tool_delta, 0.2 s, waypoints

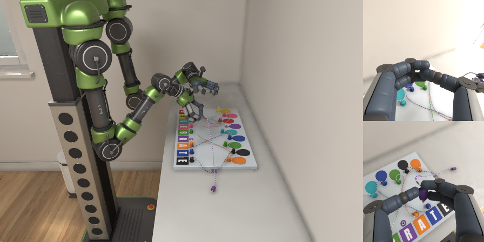R 73 564 1004, 59 71 -39, -49 -7 -87, 6, tips 0 -15 129, 12 4 130, -12 13 130. L 156 508 1155, 73 22 -64, -65 -7 -76, 0, tips 0 2 122, 12 1 127, -12 1 126. Base. Camera 1629, -1 50 87, 100 3 0

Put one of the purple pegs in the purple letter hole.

R447462496513520491494t500504498i500497498m500497499 L500500500t500506503i500494504m500494504 B500500500
